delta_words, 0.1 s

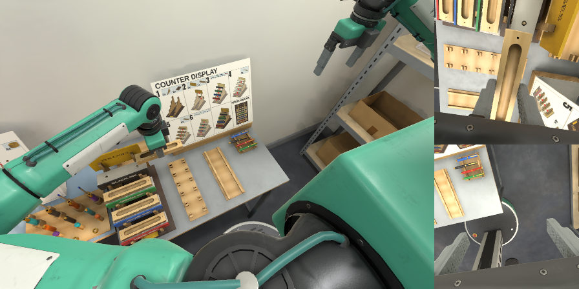R 352 325 494, 0 100 0, 92 0 39, 110. L -161 547 336, 0 100 3, -44 -2 90, 31. Base. Camera 1580, 4 83 55, 100 -5 0

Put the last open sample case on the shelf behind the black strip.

R right 0 tipaway 0 L left 46 up 21 near 17 tipaway 0 close 3 B500500500
